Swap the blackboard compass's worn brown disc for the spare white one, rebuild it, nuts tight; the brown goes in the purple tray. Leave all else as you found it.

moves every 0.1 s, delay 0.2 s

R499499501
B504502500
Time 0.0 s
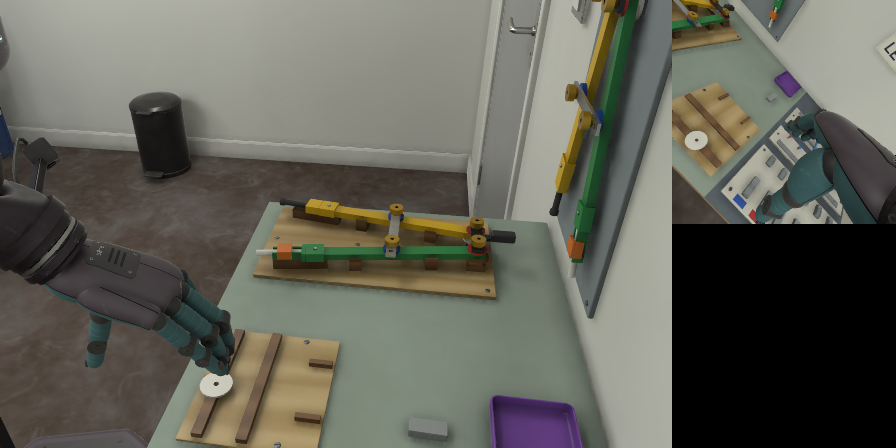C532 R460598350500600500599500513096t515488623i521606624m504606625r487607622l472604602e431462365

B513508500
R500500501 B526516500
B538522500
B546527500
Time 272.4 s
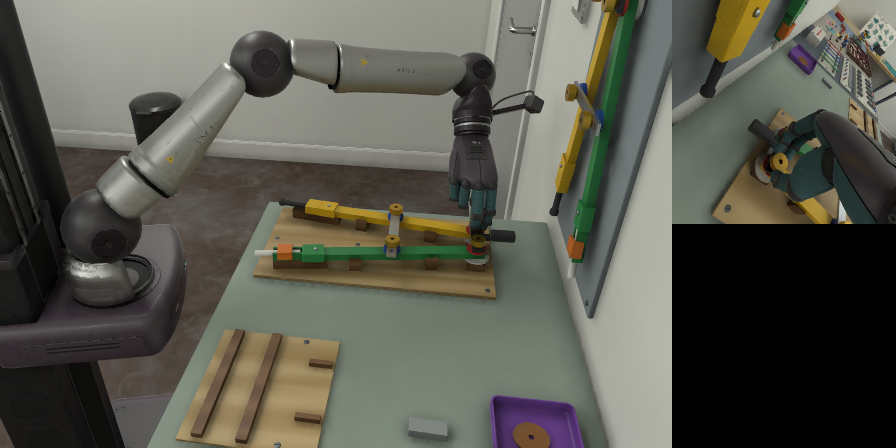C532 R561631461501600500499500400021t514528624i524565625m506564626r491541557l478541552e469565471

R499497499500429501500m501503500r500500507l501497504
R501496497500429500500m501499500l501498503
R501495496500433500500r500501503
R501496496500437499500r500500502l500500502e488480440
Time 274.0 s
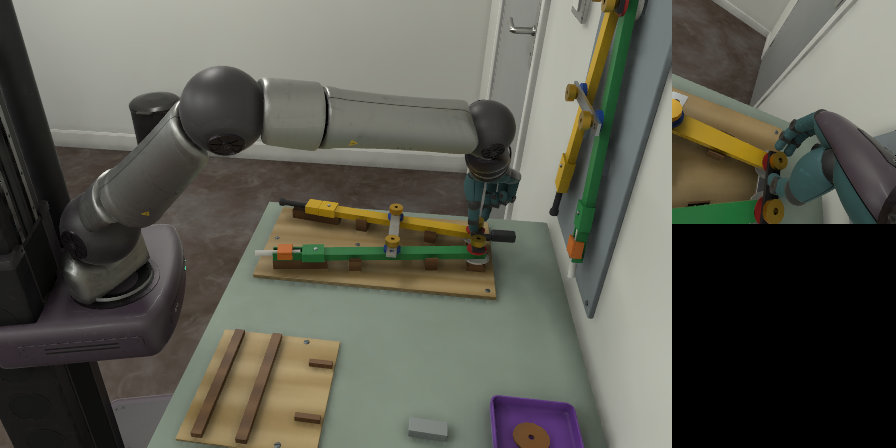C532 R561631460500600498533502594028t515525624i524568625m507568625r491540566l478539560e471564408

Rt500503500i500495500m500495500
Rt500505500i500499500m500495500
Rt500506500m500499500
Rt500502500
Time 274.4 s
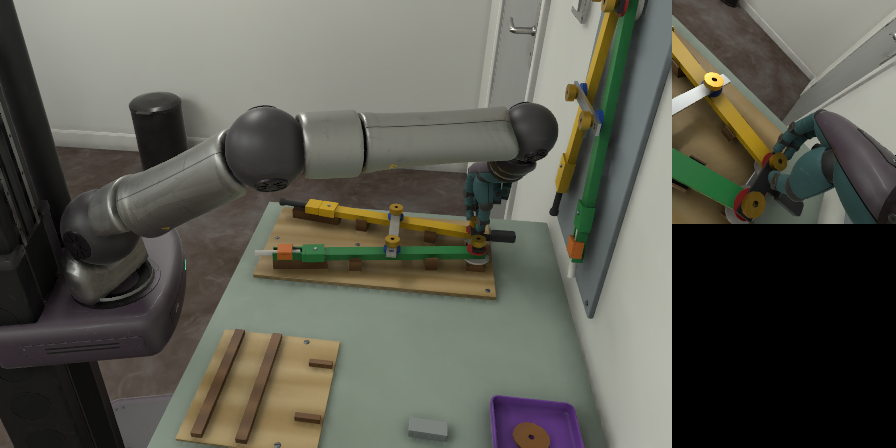C532 R561631460500600499496501600020t515527625i524563626m506562625r491540566l478539560e480575410

R499500498500510500500t500505498i499494498m500496498l500500499
R498501498500528500500t501511496i498490497m499491496r500500497l501500497
R498500497500546500500t501516495i498489497m499489496
R498498496500558500500l501501497
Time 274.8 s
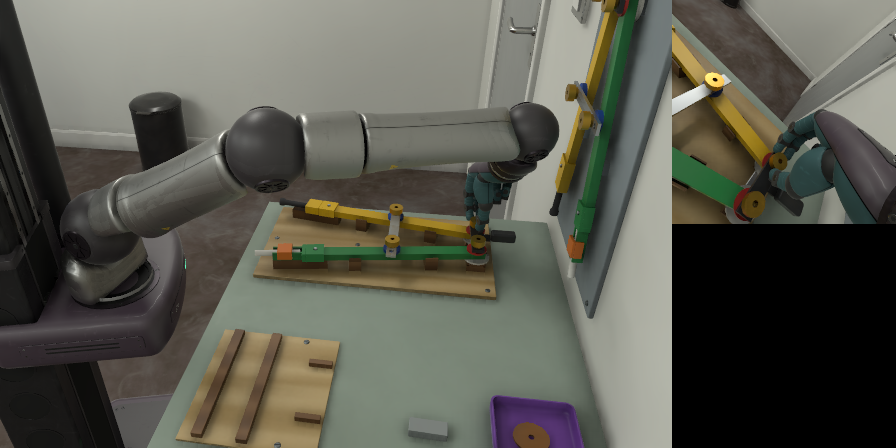C532 R561631460500600500498500600018t515530625i524563626m507562626r491540566l478539560e480574410

R499496497500562499500t503515495m500491496r499500497l501500497
R499496498500561499500l500500498
R500495499500557499500r500500497l500500498
R500495500500553499500
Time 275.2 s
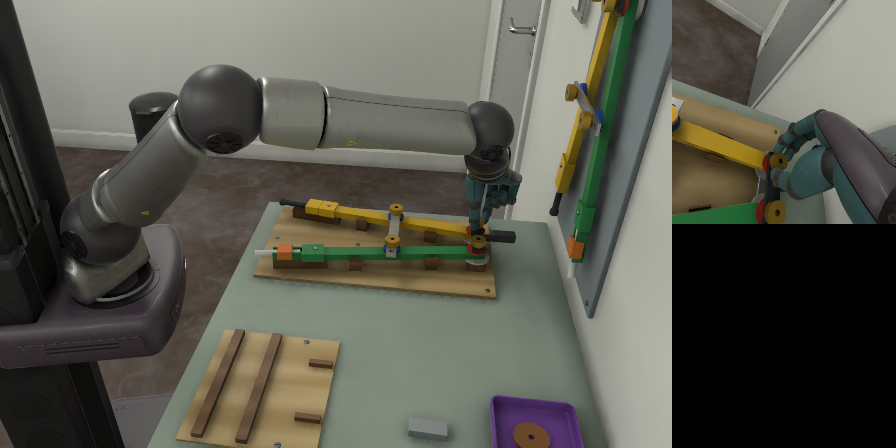C532 R561631460499600499561501579015t515532624i524562626m506561625r490540562l479539555e464555413

R500495500500549499500i498489497r500501497l500501498
R500495500500547498500
R500496500500546498500
R499496501500547498500i499491497m499493497r500501498l500501498
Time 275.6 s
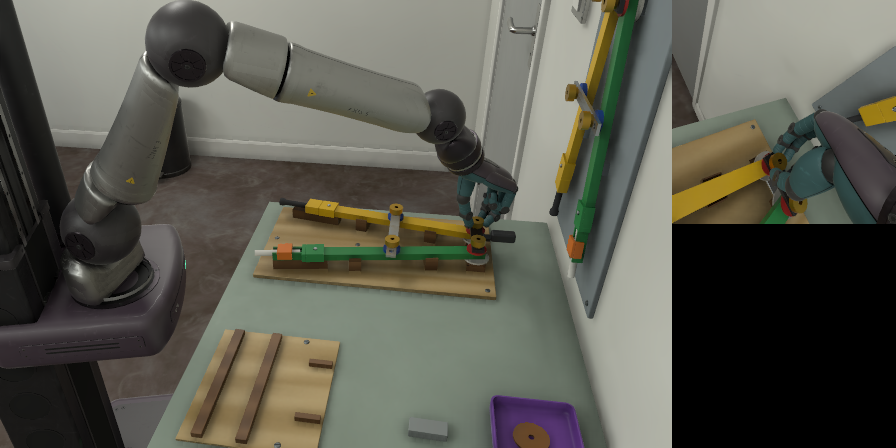C532 R561631460498600500596502529015t515531624i524562626m507560625r490540559l479540553e455545433

R499496501499551499500e497504558
R498497502499556499500
R498499502499561500500t502516495r499501499
R497500503499564499500
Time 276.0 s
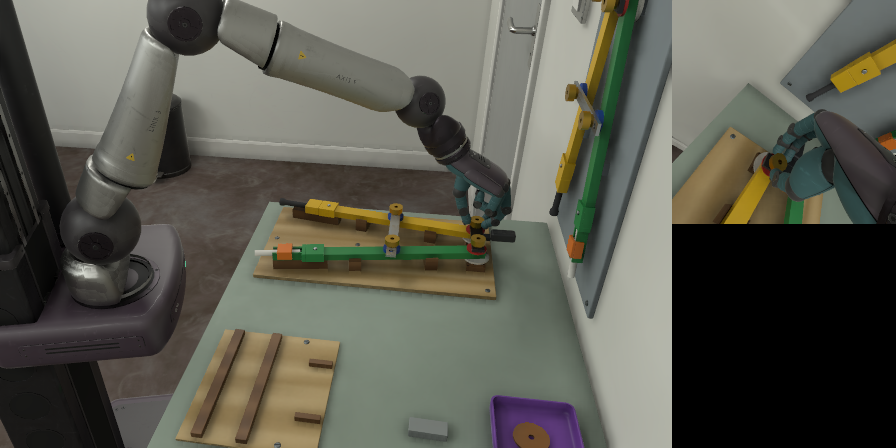C532 R561631460499600501596501472015t515530624i524561626m506560625r490541557l478541551e453545452

R497501503499565500500
R498502502499566500500
R498502501499564501500t501508498i499495498m500496498
R499502500500562501500t500499500i500499500m500499500
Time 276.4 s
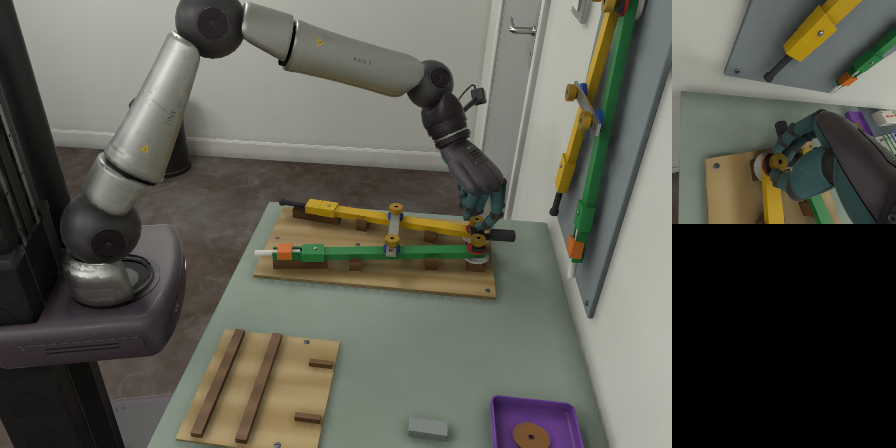C532 R560631460500600501552500414015t514531624i524561626m506560625r490542556l478541551e461556468

R499501500500538501500t500498500i500502500m500502500
R498500501500500501500t501496500i500504500m500504500
R497499502500463501500t501492500i500511499m500510499r500499502l500499501
R496498501501441501500t501493500m500510499r501497503l501497503
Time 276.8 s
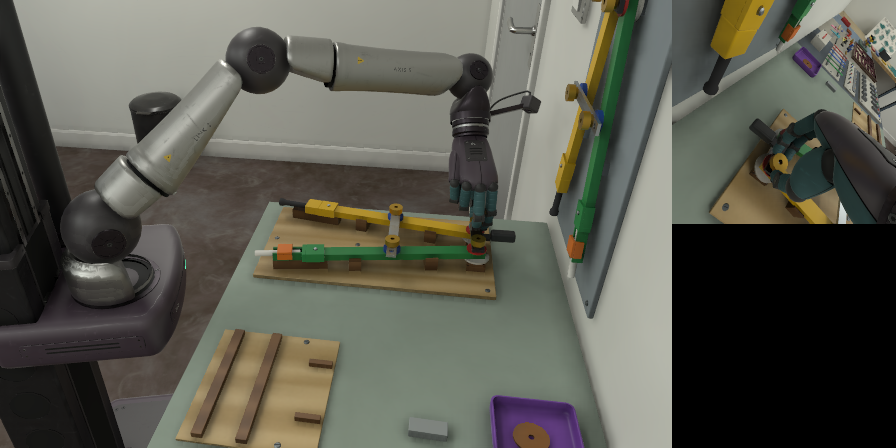C532 R561631460501600500495500400018t513529624i525562626m506562626r490542556l478541551e472568472

R498497500500431501500t501496500i499506500m500506500r500499506l501498505e455448470
R500497498500428500500r500500504
R501496497500430500500r500499503
R501496497500434500500i500499500r500500502l500501503
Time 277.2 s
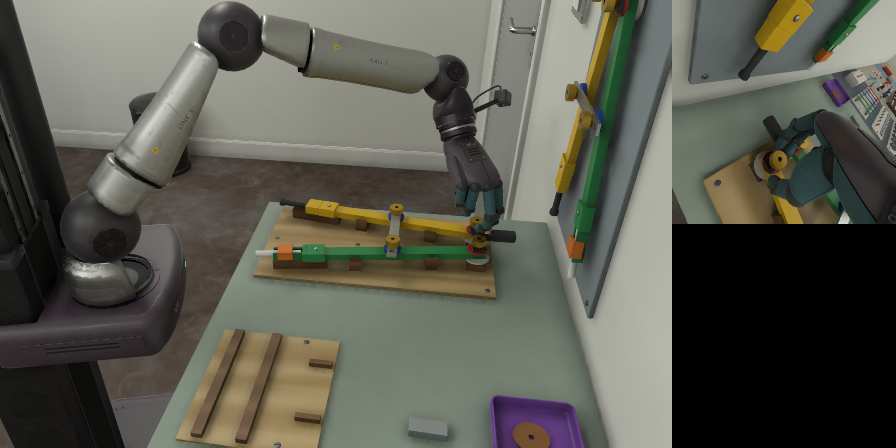C532 R560631461500600500547500412035t515522624i524571625m506572625r490540559l479539554e460555468

R501496497500439499500r500500502
R501497497501444499500m501501501r500500502l500500502
R500497497501447499500r500500502l500500501
R500497497501448499500r500500502l500500501
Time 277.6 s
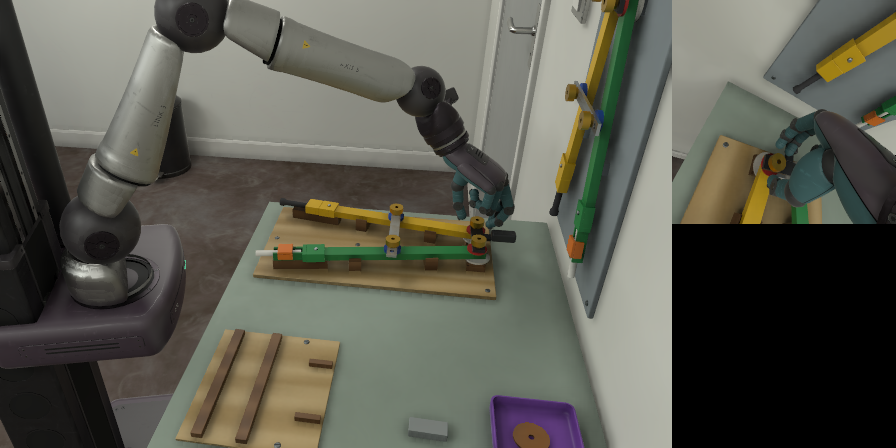C532 R561630460499600499598501480035t515522624i524571625m506571625r490540563l478540558e453544446

R500498497501446499500l501500501
R499500496502443500500
R499501496502439500500
R499502496503434500500
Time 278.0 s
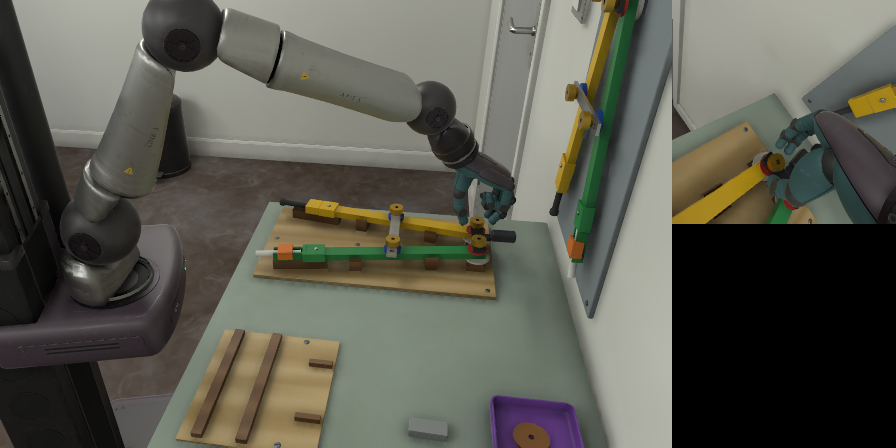C532 R561630460499600498594502534035t515522624i524571625m507571626r490540565l478539559e456546429

R499502498503431500500t500504501i500495500m500494500
R499501499503432500500
R499500500502443500500t500504500i500495500m500494500
R499500500502463501500t500506500i500495500m500494500
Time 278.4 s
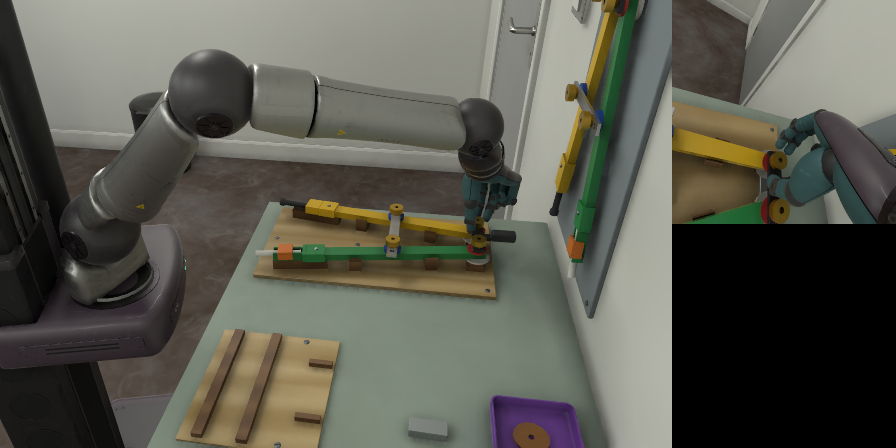C532 R561631460500600498537502593030t515523624i524569625m507568626r490540566l479539559e473566409

Rt500506500i500495500m500494500
Ri500495500m500497500
R499500499500499500500i500495500m500500499
R499500499t500506498i499498499m499496498
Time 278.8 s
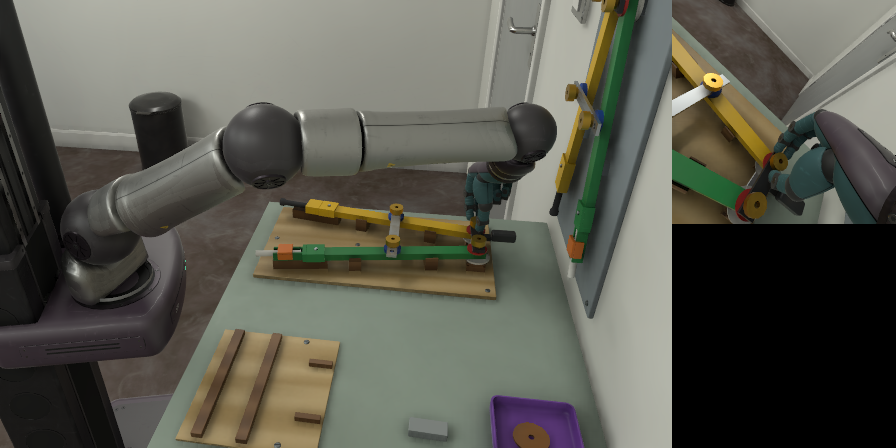C532 R561631460500600500496500600019t515529625i524563626m507562626r490540566l479539559e480575411

Rt501512496i499495498m499492497r500501498l500500498
R499500499500501500500t501513496i499495498r500500497
R499500498500515500500i499494498l501500497
R498500497500534500500r500500497e472472486
R498499497500551500500t501513496i499494498m500493497r500500497l501500498
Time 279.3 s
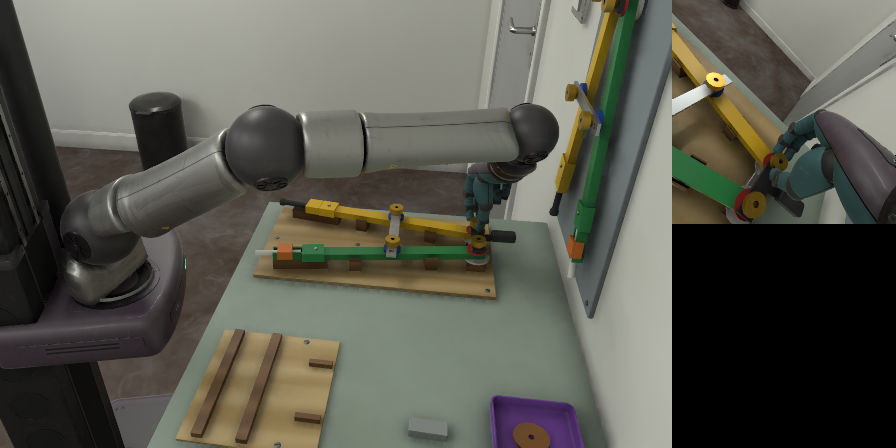C532 R561631460500600500495500600016t515531624i524562625m506561625r490540564l479539558e480575411

R498498497500560500500t501514496i499493498m500492497l500500498
R499496498500562500500t502515495i499491497m500490496r500500497l500500498
R499496499500561499500t502516495l500500498
R500496500500556499500r500501497l500501498
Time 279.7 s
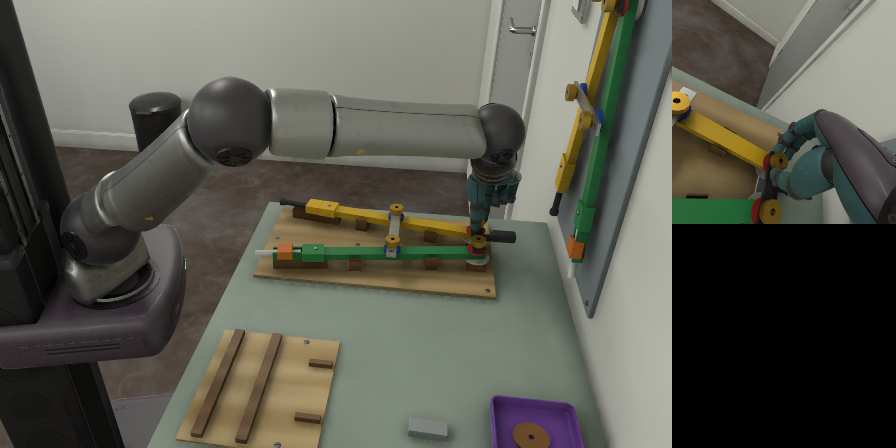C532 R561631460499600499543501590016t515531624i524563625m506562626r490540561l479540555e469562408

R500495500500551499500i498491497l500501498
R500495500500548499500
R500495500500546499500
R500496500499546499500r499501499l500501499
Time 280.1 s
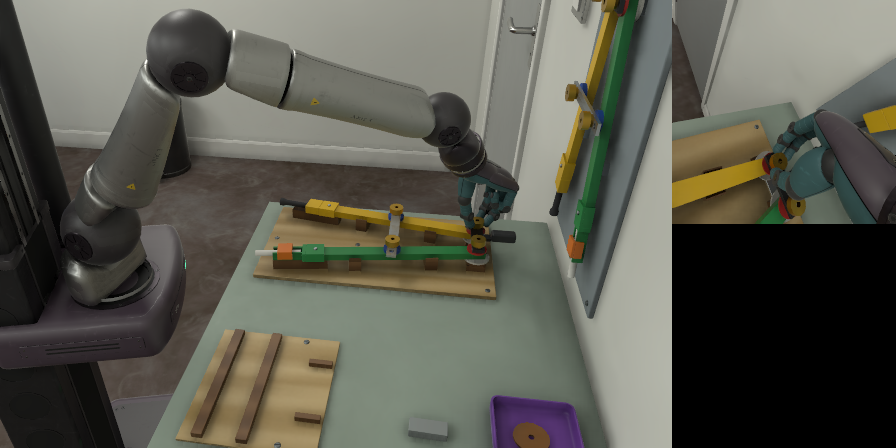C532 R561631460498600500590502544015t515531624i524562625m507561626r490540558l479540553e458548424

R500496501499548499500
R499497502499552499500
R498498502499557499500r500502499
R497500503499561499500
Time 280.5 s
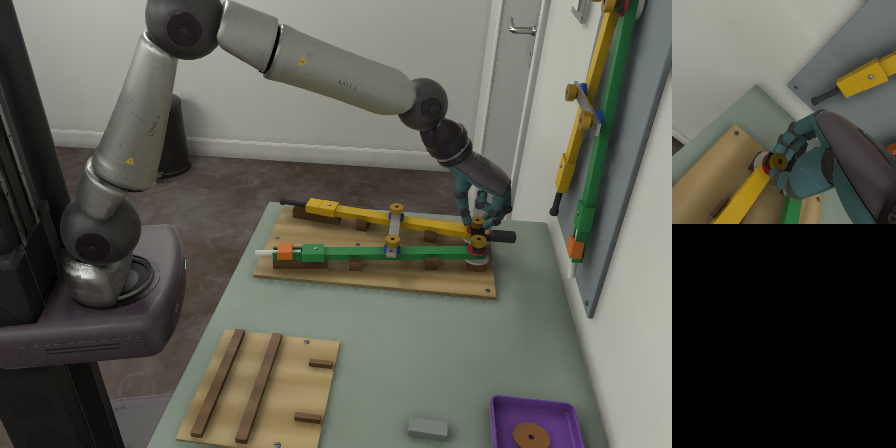C532 R561631460498600500600502490016t515531624i524562625m507561626r490541557l478541552e453544444

R497501503499564499500
R497501502499566499500
R498502502499566500500t501514496i499493498m499492497
R499502501499564501500t501506499i499497499m500497499
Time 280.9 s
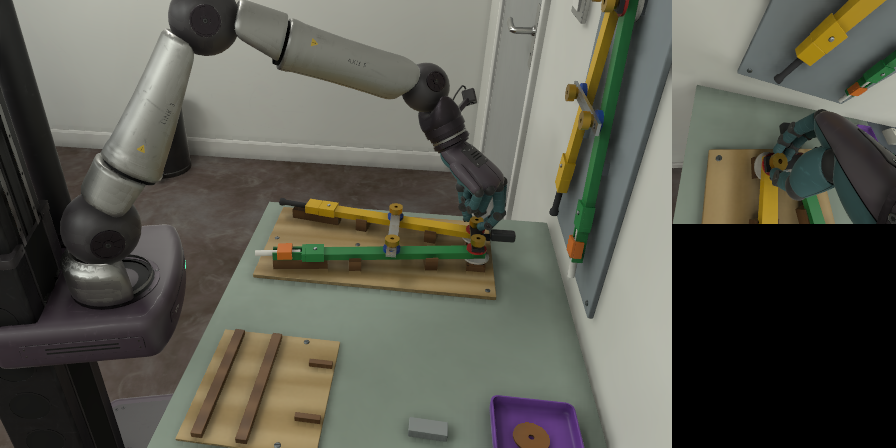C532 R560631460500600501563501422015t515531624i524562625m507561626r490543556l478542551e458553467

R499502500500558501500t500499500i500501500m500501500
R498501500500527501500t500497500i500503500m500503500
R497500501500488501500t500496500i500505500m500504500e492489496
R496499501501455502500t501492500i500508500m500510499r500498503l500499501
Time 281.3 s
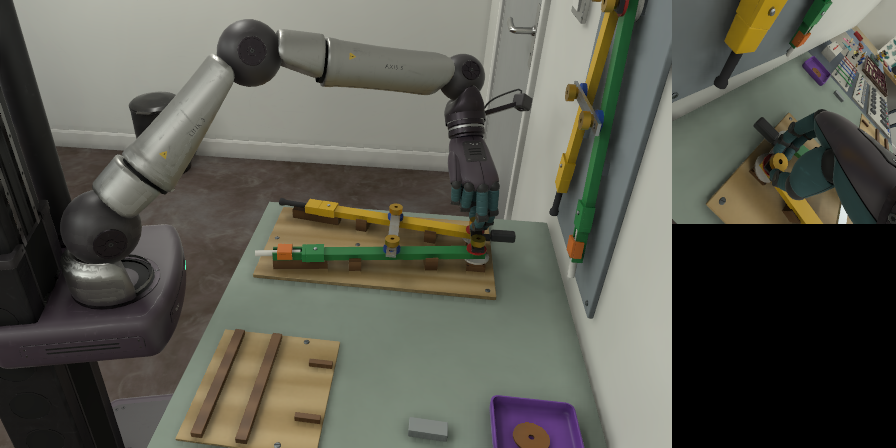C532 R561631461501600500503500400018t515530624i524563625m507563626r490543556l478542551e470567473

R497498501501437501500t500494500i500506500m500508499r500497504l501498505
R499497499500430501500m500505500r500500505l500499504
R501496499500427500500t500499500r500499503l500499503
R501495497500431500500m500499500r500500502l500500502
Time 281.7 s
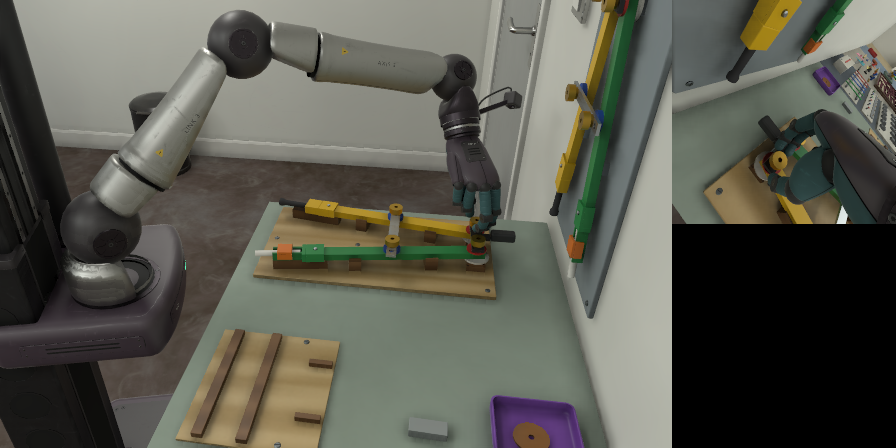C532 R560631461500600500534500406032t515523624i524570625m506571625r490541558l478540553e463558470

R501495496500436499500r500500502
R501497497500441499500r500500502l501500502
R501498497501445499500r500500502
R500498497501447499500r500500502l500500502
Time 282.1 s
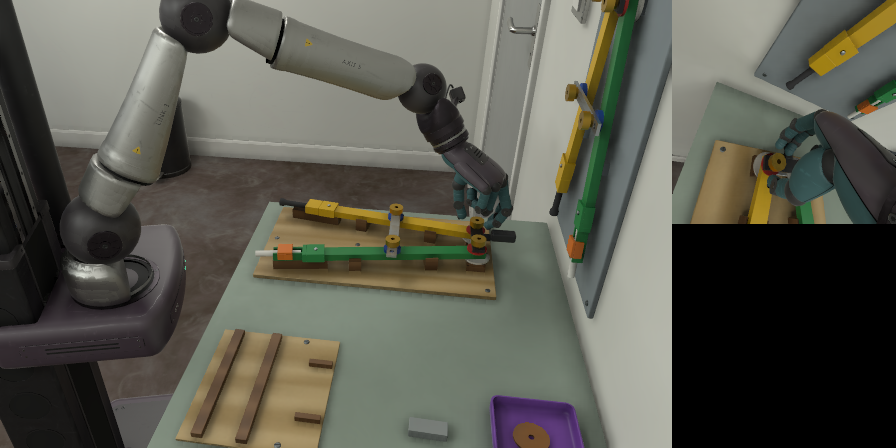C532 R561630460499600500595501469034t515522624i524571625m506570625r490541562l478540557e453545450

R500497497501448499500r500500502
R499498497501446499500l500500501
R499500496502442500500r500499501
R499502496502437500500e534543430
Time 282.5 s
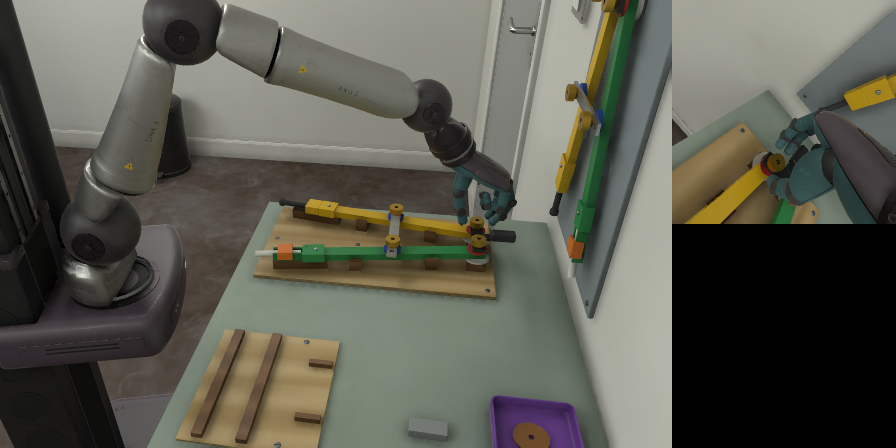C532 R561630460499600499597501523034t515522624i524571625m506571625r490541565l478540559e455545434

R499503496503433500500t500502500m500499500r500500501
R499502498503432500500t500505500i500496500m500495500
R500501499503434500500t500505500
R500500500502448501500t500505500i500496500m500495500
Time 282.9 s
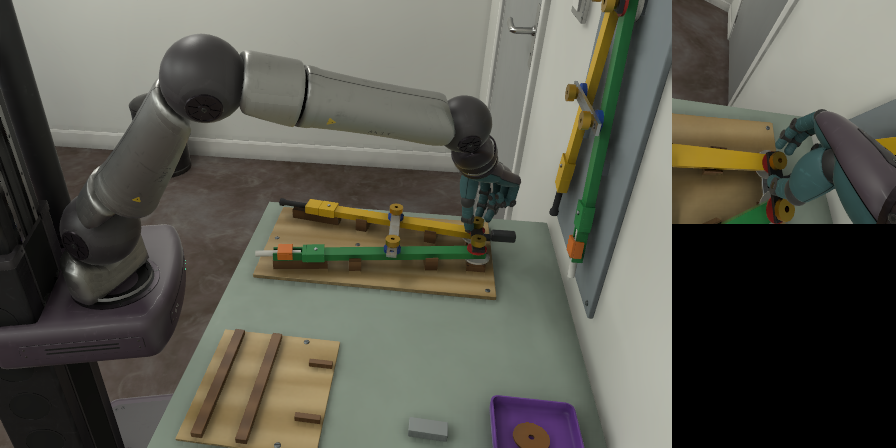C532 R561631460500600498549502587033t515523624i524571625m506570625r490540566l478540559e470562409

R499500500502469501500t500505500i500496500m500495500
R498500499501487501500t500504500i500496500m500495500
Rt500504500i500496500m500495500
Rt500504500i500495500m500500499
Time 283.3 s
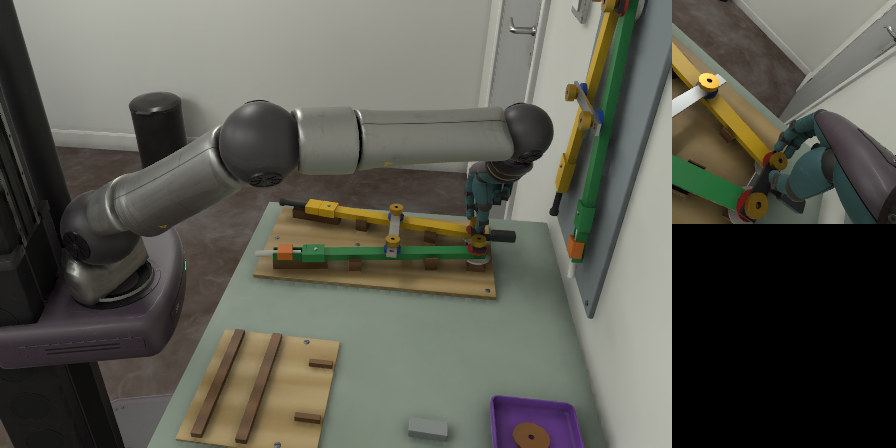C532 R561631460500600500497500600020t515529624i524565625m506564625r490540566l478540559e480574410

Rt500501500i499500500m500499500
R499500499500504500500t501508498i499497499m500495498r500500499
R499501498500520500500t501514495i499494498m500492497r500500497l501500498
R498501497500538500500t501514495
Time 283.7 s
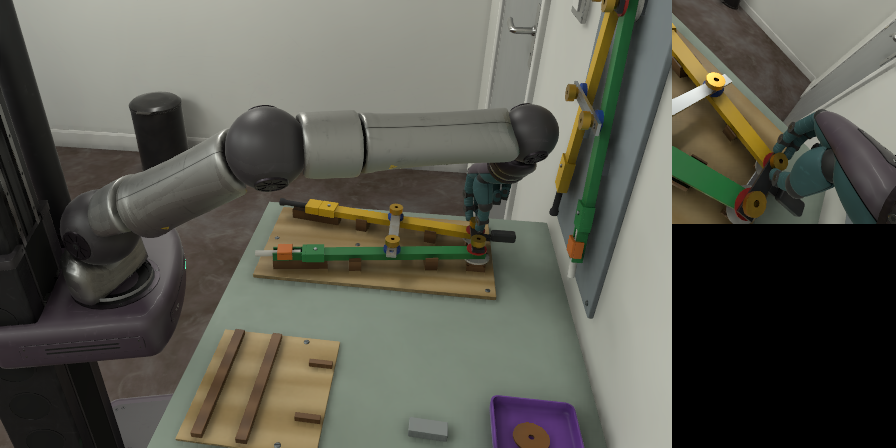C532 R561631460500600500495500600019t515530625i524564626m506564626r490540566l478540559e480574410

R498499497500553500500t501514496i499493498m499491497r500500497l501500497
R499497498500560500500t502515496i498492498m499490497r500500497
R500496499500561500500t503517495i498490497m499489496r500500497l500500498
R500496500500558499500t503519494m500489496r500500497l500500498
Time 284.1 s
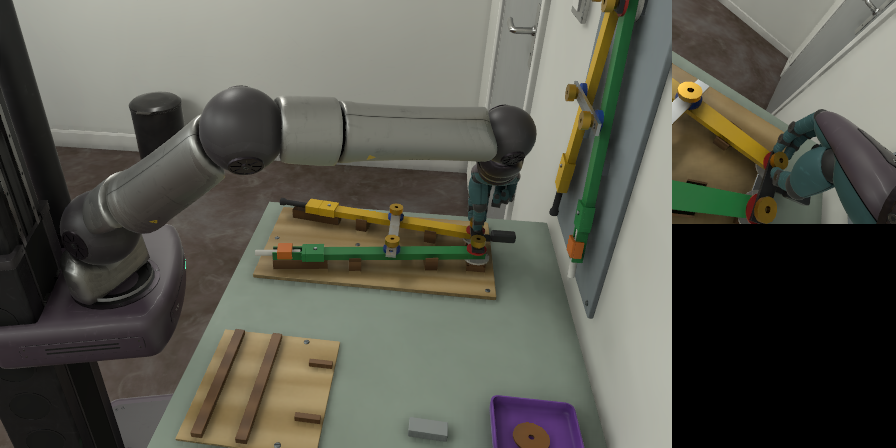C532 R561631460499600500538501592016t514532624i524563625m506563625r490540563l479540556e468561409

R500496501500553499500t502519493r500500497l500500498
R500496502500549499500l500501498
R500496502500546499500r500501497l500501498
R500496502500545499500
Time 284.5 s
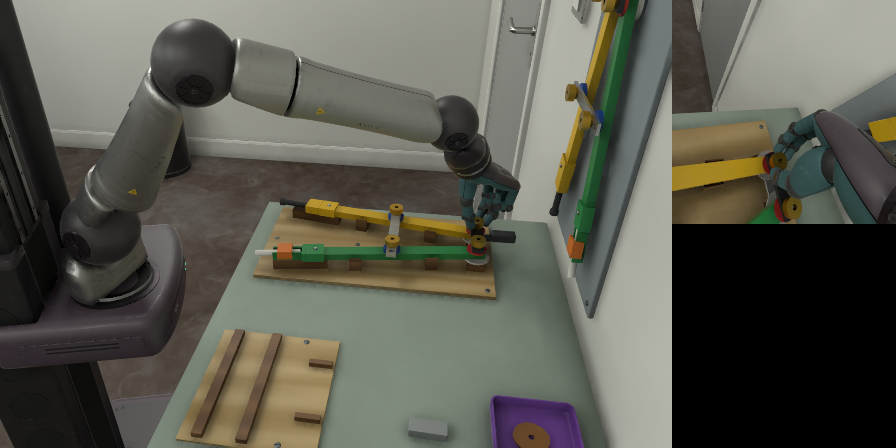C532 R561631460499600500584501555015t515532624i524563625m507562626r490540560l479540554e459550420

R500496502499545499500
R500496502499546499500t505521493r499501499l500501499
R500496502499550499500
R500497502499555499500t507521493i499493498m499488495r500501499l500501499
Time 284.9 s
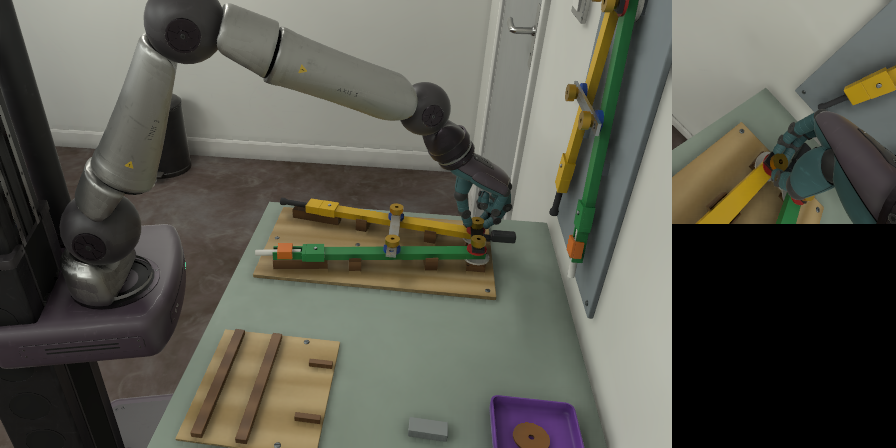C532 R561631460499600501600501497016t512531624i524561625m507563626r490541557l479541552e453544445

R499499502499559499500
R499500502499563500500i499495498m498486494r500501499
R499501501499564500500e533539541
R499502500499564501500
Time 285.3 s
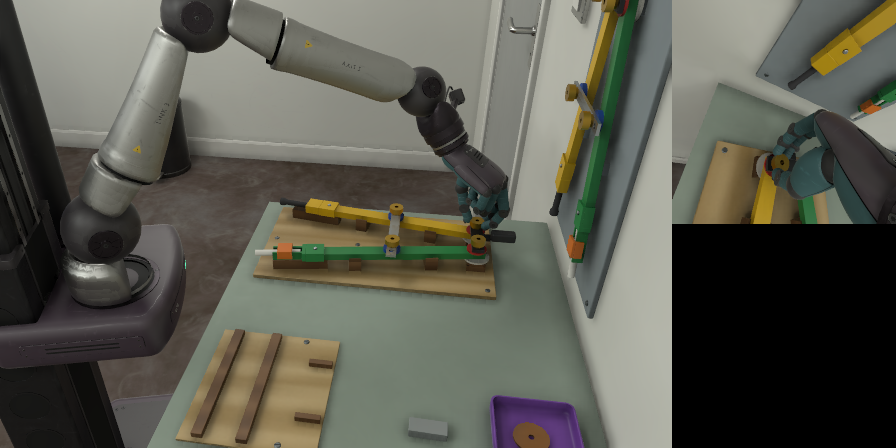C532 R561631461500600501584501445015t512532624i524560625m507564626r490542556l478542551e454548460

R500501498499562501500t509519493m499485493
R500501497499555501500
R499501497499537501500t512518494
R499501498500519501500
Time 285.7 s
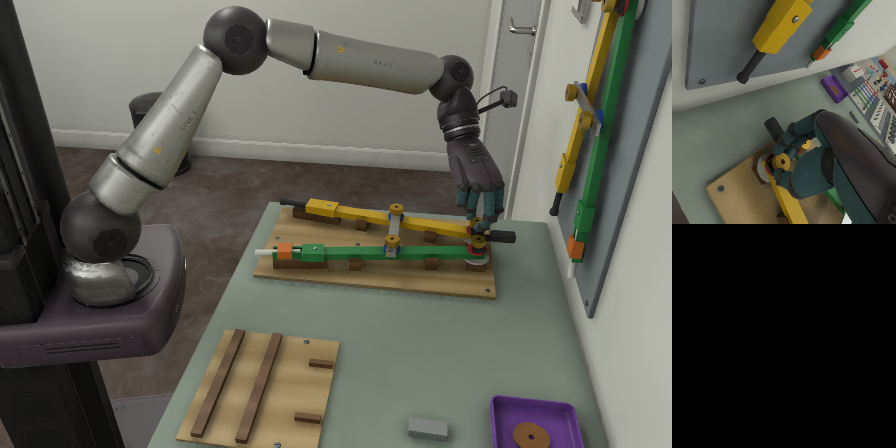C532 R561631461500600501524500403013t510533623i524559624m506564626r490543556l478542551e466562472

hold
Rt514519494
hold
Rt514518494
